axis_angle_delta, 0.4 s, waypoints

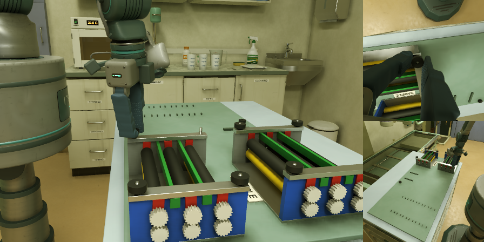R 343 -335 115, 6 10 -99, 44 89 12, 24. Base. Camera 296 -905 296, 24 93 -28, 97 -25 1

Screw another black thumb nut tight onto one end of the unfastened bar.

position: 0.8 -0.8 0.0; rotation: 0.01 -0.01 -1.00 53.0; gripper: 0.0
base: 0.1 -0.1 0.0
